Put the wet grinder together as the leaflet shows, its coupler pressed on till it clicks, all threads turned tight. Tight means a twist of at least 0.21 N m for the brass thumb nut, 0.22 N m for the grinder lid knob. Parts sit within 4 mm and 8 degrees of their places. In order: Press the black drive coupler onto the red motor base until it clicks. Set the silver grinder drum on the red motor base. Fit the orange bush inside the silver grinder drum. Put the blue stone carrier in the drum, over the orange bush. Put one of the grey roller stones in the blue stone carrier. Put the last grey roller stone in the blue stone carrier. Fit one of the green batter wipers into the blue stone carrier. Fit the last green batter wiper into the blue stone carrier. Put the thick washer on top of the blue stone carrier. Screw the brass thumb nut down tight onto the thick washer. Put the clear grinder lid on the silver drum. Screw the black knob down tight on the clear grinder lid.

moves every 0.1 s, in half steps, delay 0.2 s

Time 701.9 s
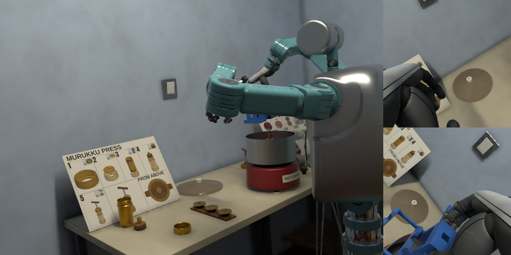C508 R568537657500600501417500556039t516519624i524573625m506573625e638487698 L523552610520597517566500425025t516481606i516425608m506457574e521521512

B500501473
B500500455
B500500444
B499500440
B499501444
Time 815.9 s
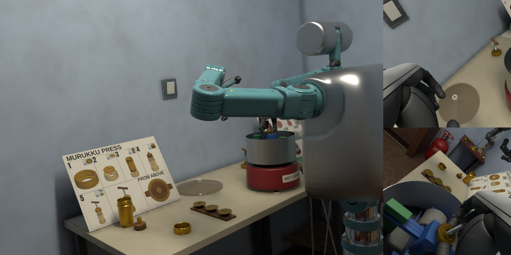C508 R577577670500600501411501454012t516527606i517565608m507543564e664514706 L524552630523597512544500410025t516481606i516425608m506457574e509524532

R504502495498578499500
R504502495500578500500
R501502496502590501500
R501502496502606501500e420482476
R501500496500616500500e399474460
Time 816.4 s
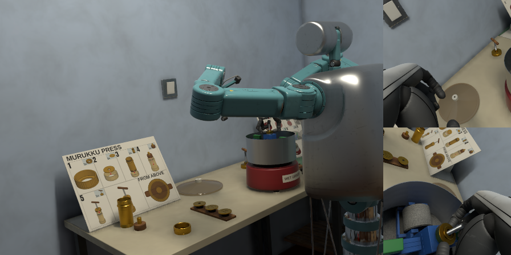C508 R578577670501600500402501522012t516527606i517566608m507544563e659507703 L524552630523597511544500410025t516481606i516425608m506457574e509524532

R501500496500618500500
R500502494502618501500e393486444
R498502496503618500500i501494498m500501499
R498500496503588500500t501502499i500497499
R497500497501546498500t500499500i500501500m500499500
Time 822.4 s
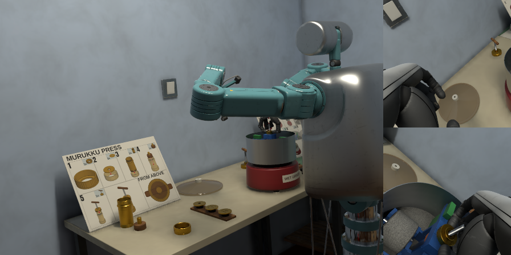C508 R578577669499600500440500580018t513524606i517569607m507545563e644518702 L524552629523597512544500410025t516481606i516425608m506457574e509524532

Ri500501500m500500506
Rm500500506
Rt501500500
R500500500497494500500
R498498499489482501500
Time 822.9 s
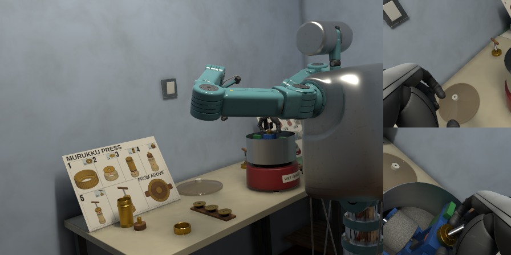C508 R579577669500600500440500580024t516520606i517574607m507544572e644518702 L524552630523597512544500410025t516481606i516425608m506457574e509524532

R497496500483472501500e550504519
R499498502480468501500
R499500502480468501500
R500502500479468503500
R499500502479468503500
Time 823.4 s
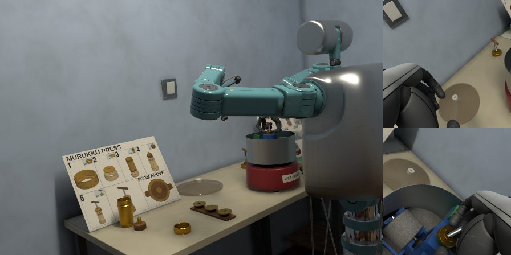C508 R578577669500599488425508566024t516520606i517574607m507544574e654520706 L524552630523597512544500410025t516481606i516425608m506457574e510524532

R500500503479468503500
R500500500480466501500
R500500500480466501500
R499502502479468503500
R499502502479468503500
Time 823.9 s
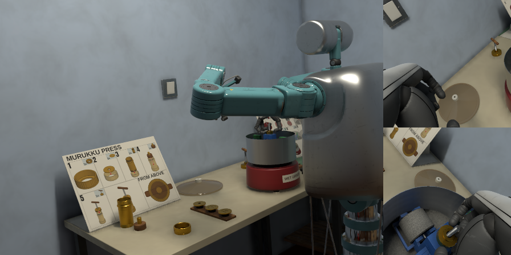C508 R578577668505596471409516539024t516520606i517574607m507544574e664526708 L524552630523597512544500410025t516481606i516425608m506457574e510524532

R500502500480468501500
R498502499480466501500i499501501
R498502499480466501500
R500502500480466501500
R500504500480468501500
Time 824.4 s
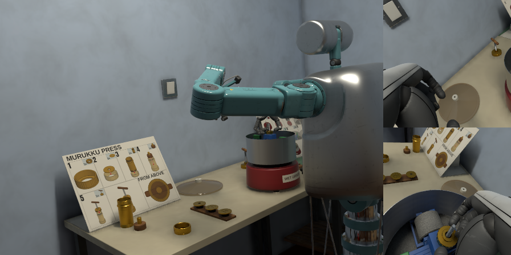C508 R578577668513589457402518508024t516520606i517573607m507544574e665532709 L524552629523597512544500410025t516481606i516425608m506457574e510524532

R498504499482468503500
R498502499482466503500
R498502499480466501500m499500501
R498502499480466501500m499500502e466522494
R500502497480466501500
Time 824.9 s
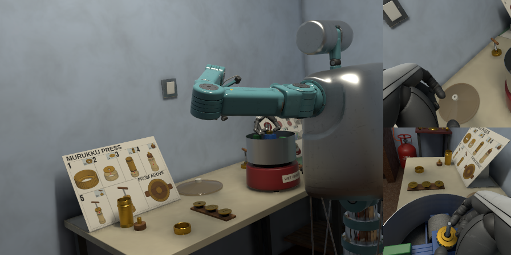C508 R578576668526581448404515476024t516520606i516574608m507544573e659540708 L524552630523597512544500410025t516481606i516425608m506457574e510524532

R500502497480468501500m500500502
R500500497480468501500
R500500497479466503500
R498504499479466503500m500500502
R497506500483472501500
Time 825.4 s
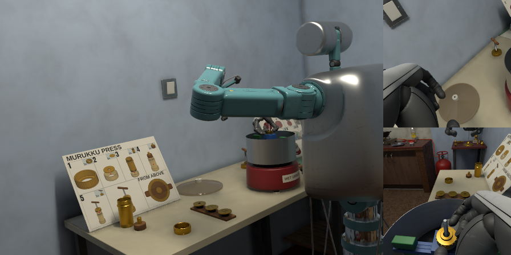C508 R579576667540572443415506448024t516520606i516574608m506543574e648546704 L524552630523597512544500410025t516481606i516425608m506457574e509524532

R500504500492484501500
hold
hold
hold
R501502498504498498500t500501500i500498500m500500499
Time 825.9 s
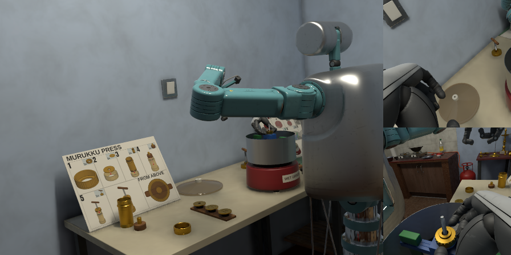C508 R579577668548567443425499434024t516520606i516574608m506543575e642548701 L524552630523597512544500410025t516481606i516425608m506457574e509524532

R501504498t501504500i501495500
R500504500503500497500i501495500
Rt501505500i501495500
R500500500i500495500
Ri500495500
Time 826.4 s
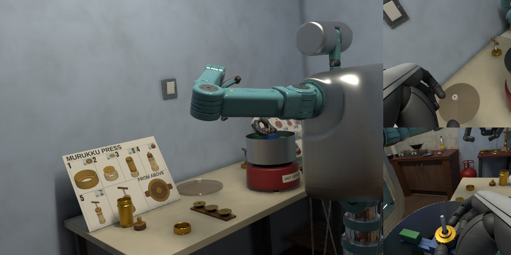C508 R579577668550567445425501434018t517523606i517569608m506543574e641548701 L524552630523597512544500410025t516481606i516425608m506457574e509524532

Rt499497500i500495500
Rt500507497i502491495m500500499
Rt501517493i503483490m500500497
Rt503524489i505478485
Rt503523490i505479486m500500497
Ri505478486m500500497
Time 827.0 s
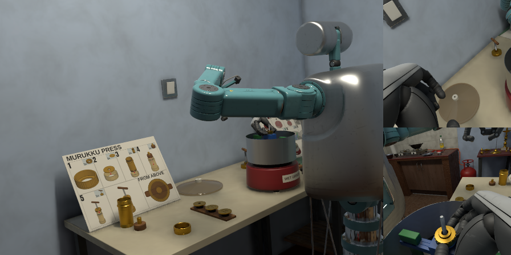C508 R579577667550567445425501434015t517525606i517566608m506543572e641548701 L524552629523597512544500410025t516481606i516425608m506457574e509524532

R502500501500502500500t503524489i505477485m500500497
R502498501500516500500m500500497
R502500501500530500500m500500497e551498521
R502498501500538500500t503524488i504478486m500500497
R502498501500540500500t503520492i503480489m500500497
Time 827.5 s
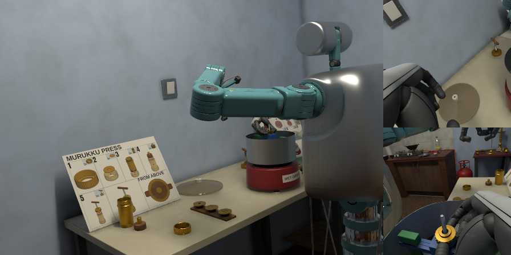C508 R579577668544567440419501442013t516526606i518565608m506543568e646548703 L524552630523597512544500410025t516481606i516425608m506457574e509524532

R502500501500540500500t505521491i504478487m500500497
R501500498500538500500t504518493i502480487
R500500497499526502500t505520491i502477484m500501498
Rt507522490i504475482
Rt507524489i505474481m500501499
